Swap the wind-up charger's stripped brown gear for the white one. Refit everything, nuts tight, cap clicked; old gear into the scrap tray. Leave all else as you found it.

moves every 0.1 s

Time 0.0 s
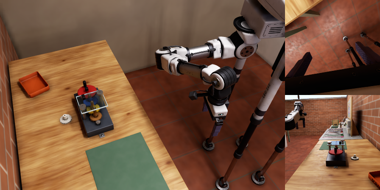C546 R567703411500600501487499599110e528682483

hold
R498496505500497500500e498493507
R495490514499492501500e496485517
R492484523499487501500
R490479529500483500500
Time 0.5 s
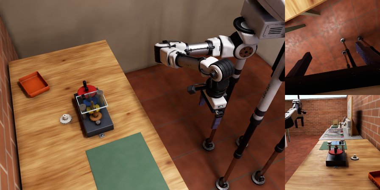C546 R565698418500600500474500597110e526678489

R489477531501481500500e497455546
R489477532501481500500e500442555
R489477534500481500500e506452550
R489478532500481500500e508469544
R490481527501484500500e510471538
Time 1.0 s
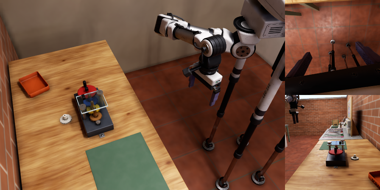C546 R559686435500600499443500582110e528658513

R493485521501488500500e510476529
R496491512500493500500e508483518
R498496505e504492507
hold
hold
hold
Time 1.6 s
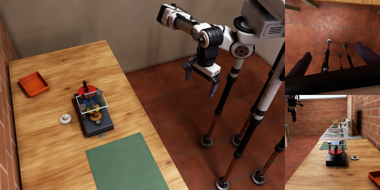C546 R557683439500600500436500577110e531651521

B502499500
B508496502
B517491504
B527486506
B535482508
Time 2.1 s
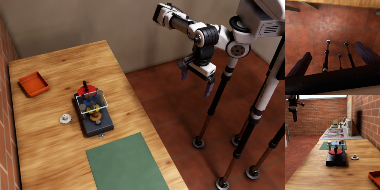C546 R552682440500600500435500576110e524651522

B542479509
B548476511
B554473512
B558471513
B562470513
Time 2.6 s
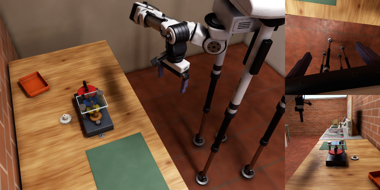C546 R527683444500600500433500574110e496651525

B564469514
B565468514
B564468514
B562469514
B559471514
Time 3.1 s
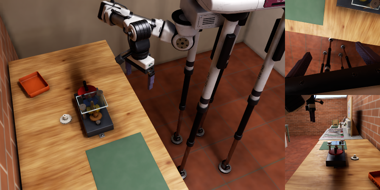C546 R495683449500600500429500570110e460651527

B555473513
B550475511
B543478509
B536482508
B528486506
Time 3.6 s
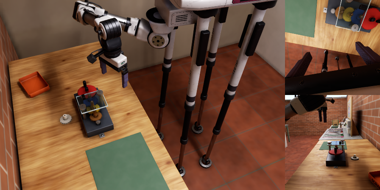C546 R471683450500600500426500567110e434651528

B520490505
B511494503
hold
hold
hold
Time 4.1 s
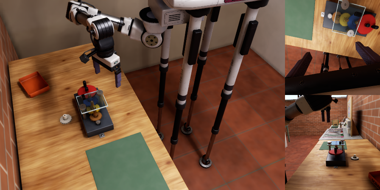C546 R466683450500600500426500567110e428651527

hold
hold
R498498503500516500460e506483512
R494499506500533500460
R488513512500546500460
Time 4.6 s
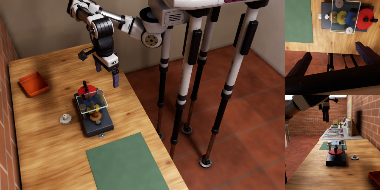C546 R465682452499600500442500582110e430646532

R484531517499553499500e508494536
R481542520499556499500e510495539
R481543521499557500500e509500535
R482543519500557500500e506505527
R484541517500555500500
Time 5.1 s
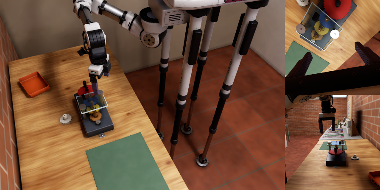C546 R456702461500600500537500593100e434645549

R489535512499545500460
R494527507499532500460
R497516502500517500470
R499506500500506500500
R500500500
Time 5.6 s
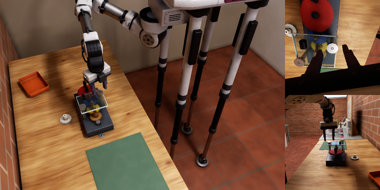C546 R453714465500600500577500563042e435646553

hold
hold
hold
R499510500
R498518500500500500460
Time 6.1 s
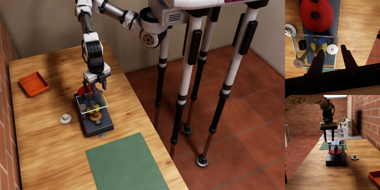C546 R453717465500600500577500563041e434646553

R499514500
R500505500
hold
hold
hold
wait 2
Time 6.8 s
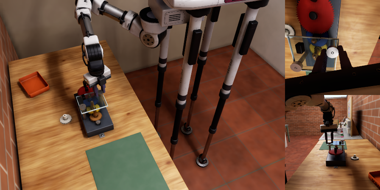C546 R452719465500600500577500563027e434648553

R499500500500476500500e499504500
R499500500500452500500
R499500499500441501500
R499500500500440501500
R499500500500440501500e496516500
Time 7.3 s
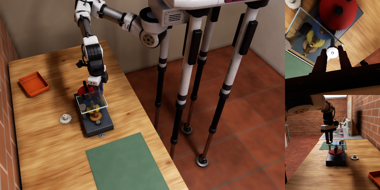C546 R452719465500600500512500599027e432655553

R499500500500440501500
R499500500500439501500
R499499500500439501500e497515500
R499499501500440501500
R499499501500440501500e499510499
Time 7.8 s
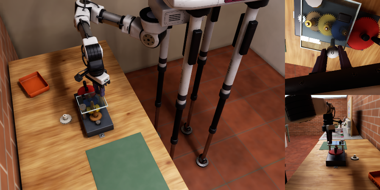C546 R452719465501600500424501565027e430663552

R498499501500440501500
R498499501500439502500
R498499501500439502500e498513500
R498499501500440502500
R497499501501440502500e499507497
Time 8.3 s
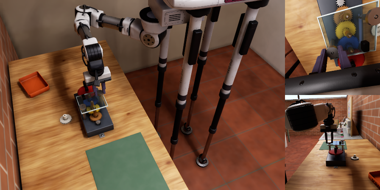C546 R453719465501600499412501453027e429671552

R497499501501440502500
R497499501500440502500e499509500
R497499501500440502500
R497499501500440502500e501490502
R497499500500440502500e501486502
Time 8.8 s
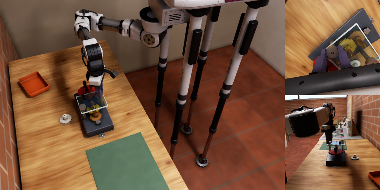C546 R453719465501600500500500400027e429674551

R497499500499440502500
R497499500499439502500e500507500
R497499500499439502500e500506501
R497499500499440502500e502490503
R497499499500440501500e501489501
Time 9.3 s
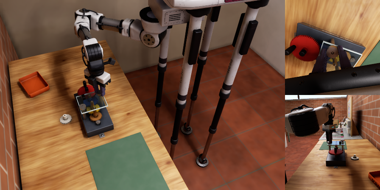C546 R453719465501600500589499454027e429673551

R497499499500444501500
R497499499500464501500
R498499499499486501500
hold
hold
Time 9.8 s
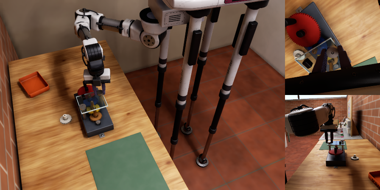C546 R453719465501600500600499506027e429674551

R500500500500500500500
hold
hold
hold
R500500500500500500511
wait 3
R500500500500502500500
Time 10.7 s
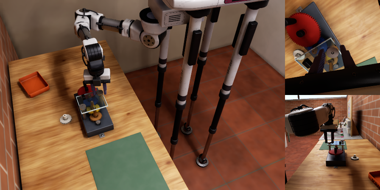C546 R453719465501600500600499506038e429674551

R499500500500521501500
R499499499499545501500e501491501
R500499499499559500500e502485502
R500499500499562499500
R500500500500562499500
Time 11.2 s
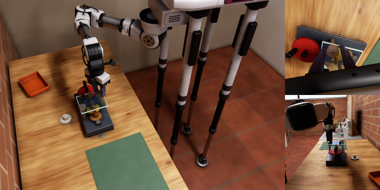C546 R452718465500600499570500428038e429669552

R500500500500562500500e502484500
R501500500500562500500
R501500500499563499500e503485502
R500500500499563499500
R499500500500562500500e503482502
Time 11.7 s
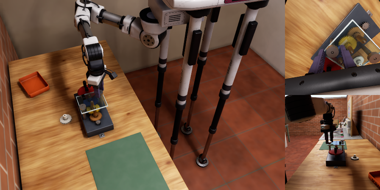C546 R453719465500600500476500403038e430662552

R500500500500562500500
R500500500500562499500e505480500
R501500500499563499500
R500500500499563500500e506480501
R500500500500562500500
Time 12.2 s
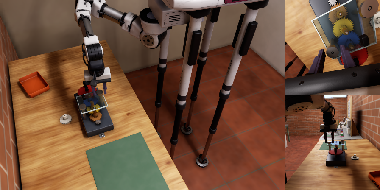C546 R453719465500600500400500491038e433652553

R500500500500562499500
R500500500499562499500e501498502
R500500500499563500500
R500500500499563500500e499503500
R500500500500562500500
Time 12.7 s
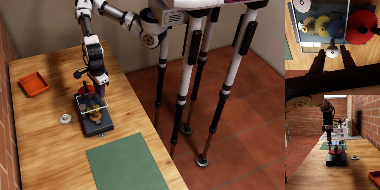C546 R453719465500600500449500586038e434649552

R500500500499562499500e501499501
R500500500499561499462e500503501
R500500500500543499500
R500500500500518500500
hold
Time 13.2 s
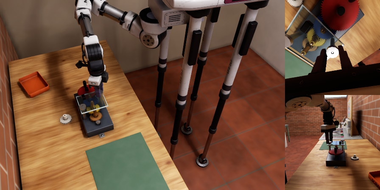C546 R452719465500600500518500598029e434649552

R500500500500498500500
R500500500500480500500
R500499500500456500500
R500499500500441500500
R500499500500438501500e495519500
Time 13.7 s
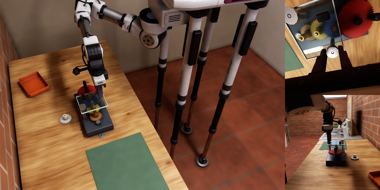C546 R452719465500600500466500594028e432655553

R500499500500438501500
R500499500500438501500e497515499
R500499500501438501500
R500499500501437501500
R500499500501437501500e497513497
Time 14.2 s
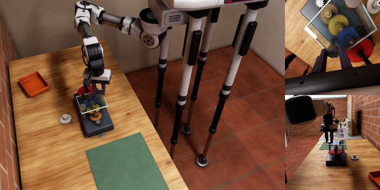C546 R453719465500600500400500499028e430664552

R499499500501437501500
R499499500500438501500
R499499500500438501500e498514498
R499499500500438501500
R499499500500437501500e499509497
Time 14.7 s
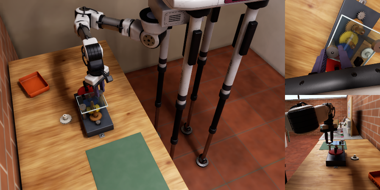C546 R453719465501600500457500410028e429672551

R499499500500437501500
R499499500500438502500e500497502
R499499500500438501500e501490501
R499499500500437501500e501495500
R499499500500437501500
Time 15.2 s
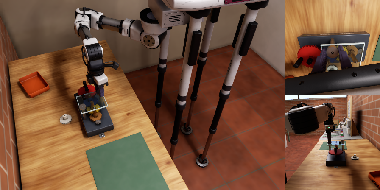C546 R453719465500600500554500416028e429672551

R499499500500438501500e500502500
R499499500500438501500e501491502
R499499500500439501500e501493500
R499499500500457501500
R499499500500481501500
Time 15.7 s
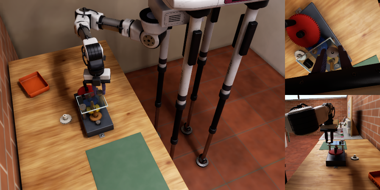C546 R453718465500600500600500505028e429673551

hold
hold
R499499500500501501510
hold
hold
hold
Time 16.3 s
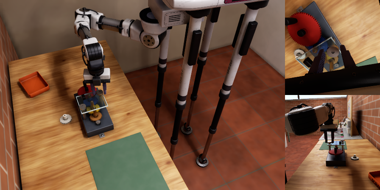C546 R452718465500600500600500506038e429673551

R501500500500502500500
R501500500500520500500
R500500500500544499500e501490502
R500501500500558499500
R500500500500562500500e502484501
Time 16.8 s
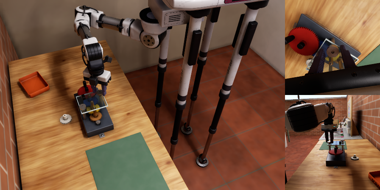C546 R452718465500600500590500456038e429670551

R500500500499563500500
R500500500499563500500e503483503
R501500500499562499500
R501500500500562499500e503482501
R500500500500563499500
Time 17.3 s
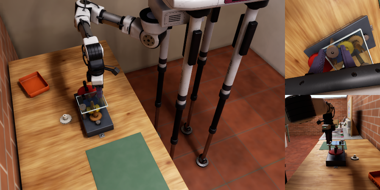C546 R453718465500600500499500400038e430662552

R499500500500563500500e504481500
R500500500500562500500
R501500500499562500500e505481501
R500500500499562500500
R500500500499563499500e507479500
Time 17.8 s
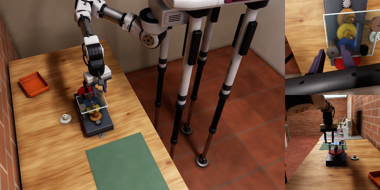C546 R453718465499600500409499458038e433652553

R500500500499563499500
R500499500500562499500e501497500
R500500500500562499500
R500500500499562500500e499504500
R500500500499563500500
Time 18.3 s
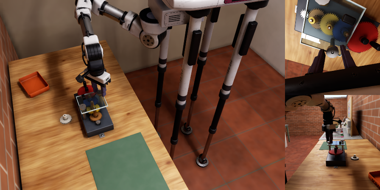C546 R452718465500600500423500564038e434648552

R501500500499563499500e500501500
R500500500500563499500e498504500
R500500500500561499462
R500500500500542500500
R500500500500518500500
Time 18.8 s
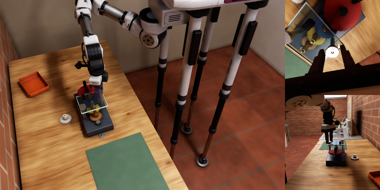C546 R453718465500600500515500599038e434648552

R500500500
R499500500500500500500
hold
R499500500500498500500
R499500500500480500500
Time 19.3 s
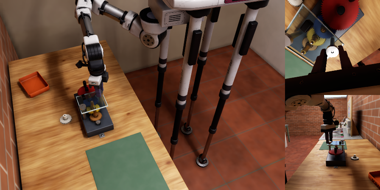C546 R453718465500600500517500598029e434648552

R499500500500456501500e496514501
R499500500500441501500
R499500500500437501500e495519500
R499500499500437501500
R499500499500437501500e496516498
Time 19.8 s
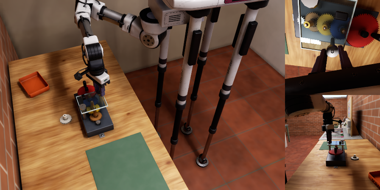C546 R453718465501600500422501562029e432657553

R499500499500437501500
R499500499500437501500
R499499499500437501500e497514497
R500499499500437502500
R500499499500438502500
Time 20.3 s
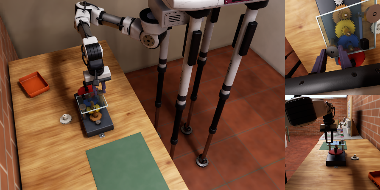C546 R453718465500600500410500456029e430665552

R500499499500438501500e497515497
R500499499500437501500
R500499499500437501500e498512498
R500499499500437501500
R501499500500437501500e499509500
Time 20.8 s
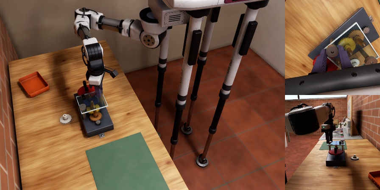C546 R452718465500600500501500400029e429673551

R501499500500437500500e501494501
R501499500500438500500e501492503
R501499500500438501500
R500499500501437501500e499508497
R500499501501437501500
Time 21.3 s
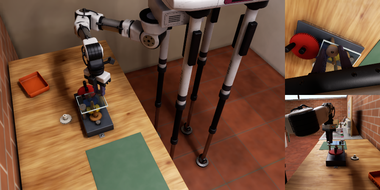C546 R453718465500600499591500458029e428674551

R500499501501439501500e498510497
R500499501501458501500
R500499501500482501500
hold
hold
R499499501501500501510
